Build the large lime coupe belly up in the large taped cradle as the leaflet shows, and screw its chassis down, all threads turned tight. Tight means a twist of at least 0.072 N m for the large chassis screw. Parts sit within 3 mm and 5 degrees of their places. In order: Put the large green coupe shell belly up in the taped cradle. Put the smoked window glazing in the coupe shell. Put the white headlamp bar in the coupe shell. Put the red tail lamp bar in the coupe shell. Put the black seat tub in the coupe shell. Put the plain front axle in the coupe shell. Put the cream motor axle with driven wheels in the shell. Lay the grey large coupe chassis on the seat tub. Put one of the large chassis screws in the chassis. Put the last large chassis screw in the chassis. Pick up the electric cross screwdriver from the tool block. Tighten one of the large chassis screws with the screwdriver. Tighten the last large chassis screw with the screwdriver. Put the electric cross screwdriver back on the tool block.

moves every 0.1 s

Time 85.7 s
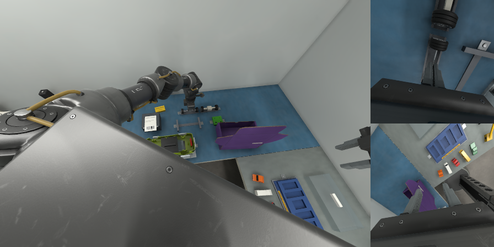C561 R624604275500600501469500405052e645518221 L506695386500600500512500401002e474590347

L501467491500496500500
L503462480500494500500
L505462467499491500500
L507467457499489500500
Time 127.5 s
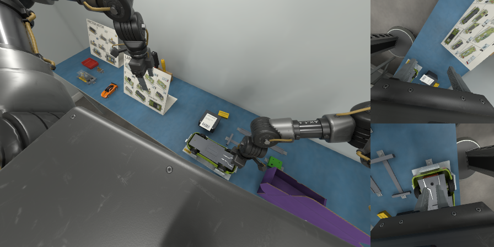C561 R561669288500600500444500417020e612566284 L455604362500600500517500599080e399518346

R522495500500510500500
R536493500500518500500
R544494500500523500500
R551495501500530500500e535489467
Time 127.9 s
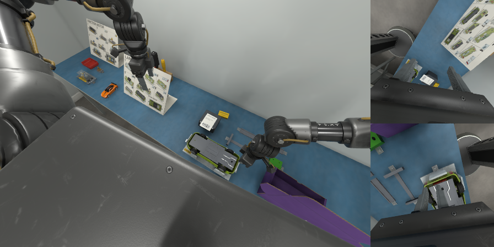C561 R573667288500600499428500431020e623563276 L455604362500600500517500599080e399518346

R555497501500535500500e535490463
R556501501500538500500e532493462
R555504501500539500500
R554508502500539500500
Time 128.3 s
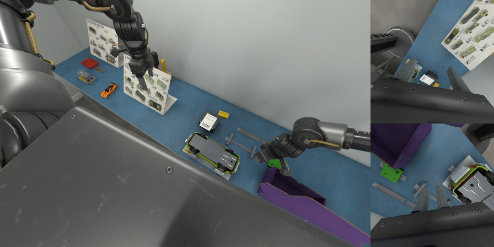C561 R595667289500600499403499475020e635560261 L455603362500600500517500599080e398518346

R554511502500540500500
R554515501500538499500
R552518501500536499500e510509478
R546522501500531499500e505513485
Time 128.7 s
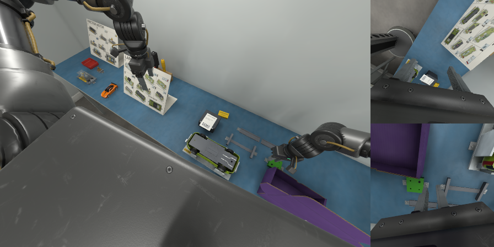C561 R617673289500600499404500528020e641564250 L455603362500600500517500599080e398518346

R539524501501526500500e502515490
R525524501501517500500
R514521501501511500500
R504513500
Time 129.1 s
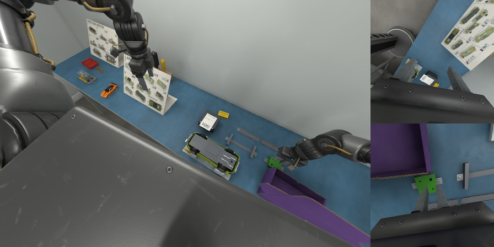C561 R629682290499600500416499554020e641570247 L455604362500600500517500599080e398518346

R501505500
R499500500500500499500
hold
hold
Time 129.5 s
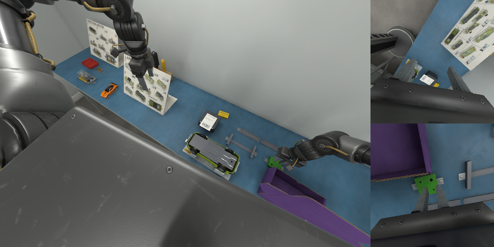C561 R629684289500600500417500555020e641571247 L455604362500600500517500599080e399518346

hold
R499508497
R497516494
R497521494
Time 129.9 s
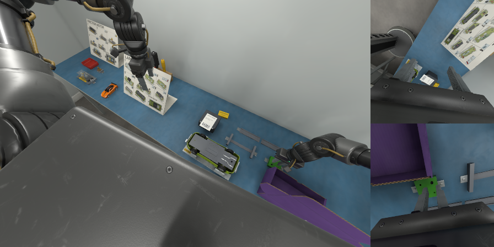C561 R628688288500600500417500555020e641573247 L455604362500600500517500599080e399518346

R499520497
R500518499
R500515500
R500511500
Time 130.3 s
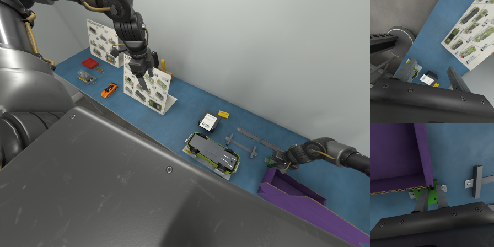C561 R628695288500600500417500555020e638578248 L455604362500600500517500599080e398518346

R500507500
hold
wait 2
R500500500500500500480
hold
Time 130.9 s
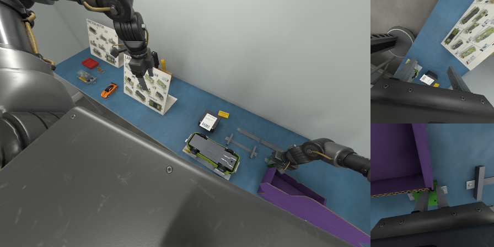C561 R628696288500600500417500555020e638580248 L455604362500600500517500599080e398518346

R500500500
hold
hold
hold
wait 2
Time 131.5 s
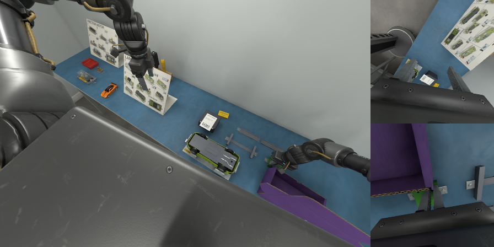C561 R628696288500600500417500555008e638580248 L455604362500600500517500599080e398518346

R500490500
R499478500500499500500e507482498
R496465503500496500500e509473499
R491457505500493500500e509469500
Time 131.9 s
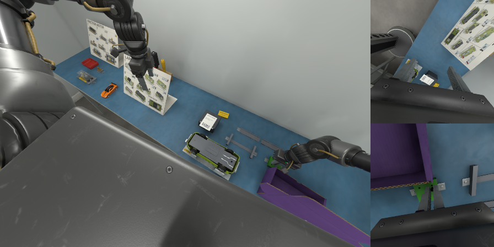C561 R627689288500600500415500553008e640574248 L455604362500600500517500599080e398518346

R486451509500490500500
R482449511499487500500
R480449514499486501500
R478450515499485501500e498468512
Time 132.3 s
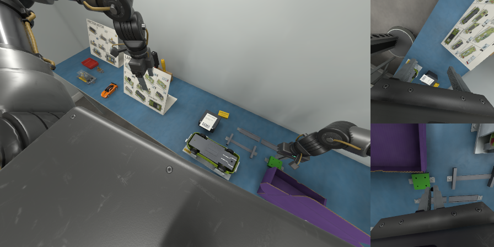C561 R621668292500600500408500539008e642561249 L455603362500600500517500599080e399518346

R477450515500484500500e496466514
R476451515500484500500e494465516
R476451515499484500500
R475451516499484500500
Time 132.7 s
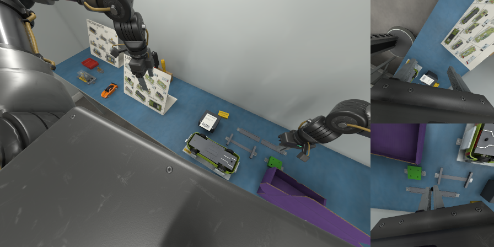C561 R612649298500600500402500518008e640548254 L455604362500600500517500599080e399518346

R475452516499485500500
R476452516500486500500
R478454514500488500500e486467513
R479458512500490500500
